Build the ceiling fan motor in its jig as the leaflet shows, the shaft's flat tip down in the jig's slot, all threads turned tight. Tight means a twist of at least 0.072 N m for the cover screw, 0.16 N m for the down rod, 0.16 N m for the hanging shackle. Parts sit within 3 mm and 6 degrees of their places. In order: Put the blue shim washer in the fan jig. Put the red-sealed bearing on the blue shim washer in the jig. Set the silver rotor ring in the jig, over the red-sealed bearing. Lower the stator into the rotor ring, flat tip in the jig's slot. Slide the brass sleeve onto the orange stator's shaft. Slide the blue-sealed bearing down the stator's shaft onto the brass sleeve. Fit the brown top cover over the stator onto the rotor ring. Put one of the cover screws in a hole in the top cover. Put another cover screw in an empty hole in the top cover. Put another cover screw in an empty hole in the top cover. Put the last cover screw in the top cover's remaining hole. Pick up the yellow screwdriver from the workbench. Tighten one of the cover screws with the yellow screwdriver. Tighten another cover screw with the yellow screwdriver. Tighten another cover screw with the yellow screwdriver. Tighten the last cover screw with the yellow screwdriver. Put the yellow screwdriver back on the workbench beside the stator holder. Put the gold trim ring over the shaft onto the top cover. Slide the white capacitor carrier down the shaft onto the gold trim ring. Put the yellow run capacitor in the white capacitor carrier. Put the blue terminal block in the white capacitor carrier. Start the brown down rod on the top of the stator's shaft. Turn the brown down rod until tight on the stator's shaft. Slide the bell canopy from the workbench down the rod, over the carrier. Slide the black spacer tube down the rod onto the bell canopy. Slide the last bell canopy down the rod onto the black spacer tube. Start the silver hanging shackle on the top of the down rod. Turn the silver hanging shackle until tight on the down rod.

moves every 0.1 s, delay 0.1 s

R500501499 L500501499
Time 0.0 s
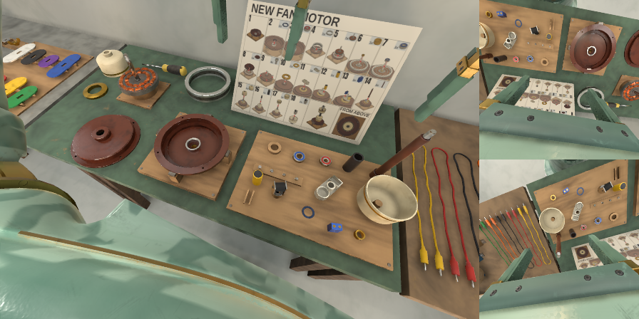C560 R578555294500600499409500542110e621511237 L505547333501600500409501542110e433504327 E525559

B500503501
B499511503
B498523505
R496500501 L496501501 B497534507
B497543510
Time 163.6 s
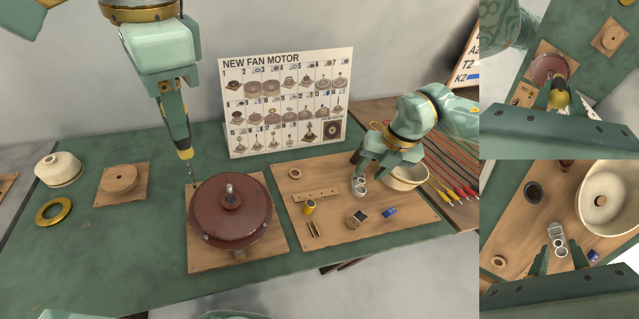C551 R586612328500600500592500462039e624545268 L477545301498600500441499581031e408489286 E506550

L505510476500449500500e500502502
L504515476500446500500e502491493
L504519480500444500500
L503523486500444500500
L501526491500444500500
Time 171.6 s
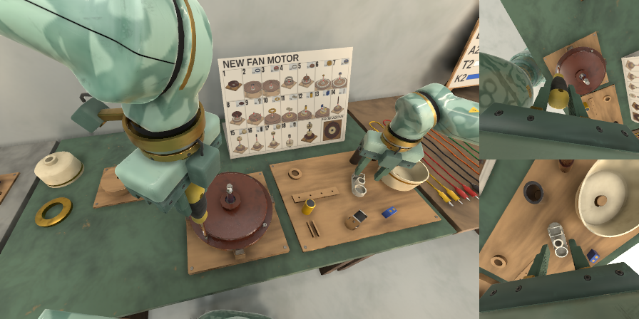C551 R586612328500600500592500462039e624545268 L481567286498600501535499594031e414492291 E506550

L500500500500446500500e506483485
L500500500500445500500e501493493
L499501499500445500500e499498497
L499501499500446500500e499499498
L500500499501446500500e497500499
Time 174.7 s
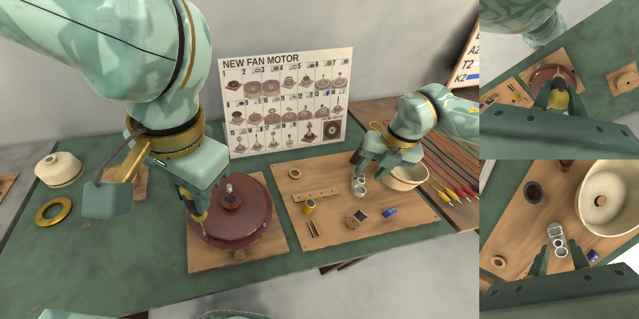C551 R586612328500600500592500462039e624545268 L481569286498600498420500560031e413498295 E506550

L499504499499556500500
L499504500499556500500
L500504499499556500500e502527513
L500504499500556500500e503529513
L500504499500556500500
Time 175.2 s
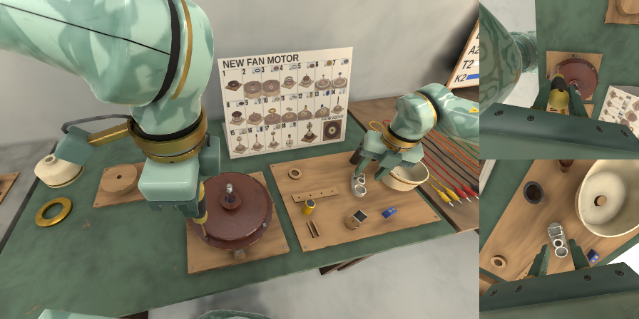C551 R586612328500600500592500462039e624545267 L481568286497600501516499599031e413512303 E506550

L500504499499555500500
L500504499499556500500
L500504499499556500500
L499504499499556499500e502531507
L499504499499556499500e502534507
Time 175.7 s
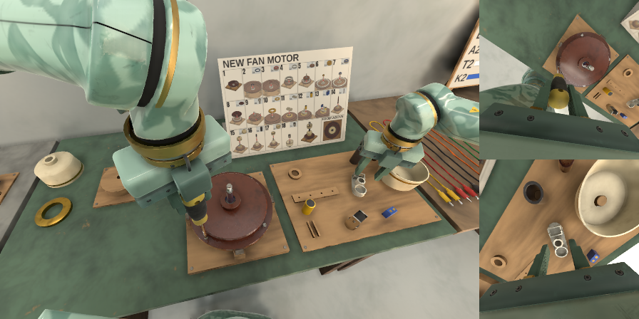C551 R586612328500600500592500462039e624545268 L481569286498600503587500550031e414522306 E506550

L499504499499556499500e502530505
L500504499499555500500e501519503
L500504499500555500500e499511501
L500504499499556500500e499507500
L499504499499556500500e497507500
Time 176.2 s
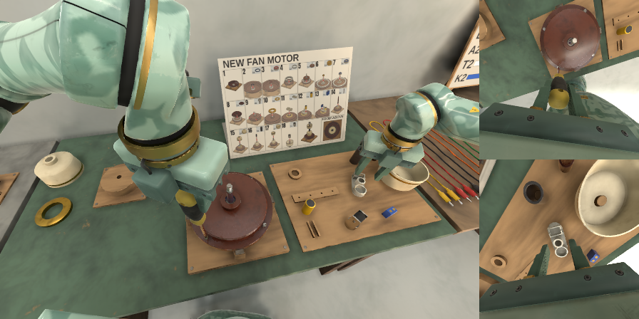C551 R586612328500600500592500462039e624545268 L481569286502600503590500456031e415533309 E506550

L499504499499556500500e496505500
L499504499499556500500e497505500
L499504499500556500500e498504500
L499504499500556500500e498503500
L499504500499555500500e498502500
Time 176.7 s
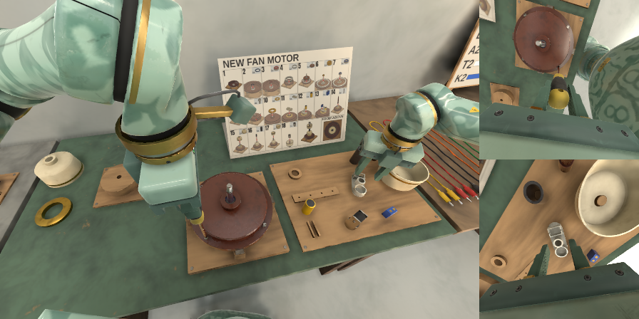C551 R586612328500600500592500462039e624545268 L481569286503600500512500401031e414535309 E506550

L499504500499555500500e502507501
L499504500500552500500
L499504499500534500500
L500504499500514500500
hold
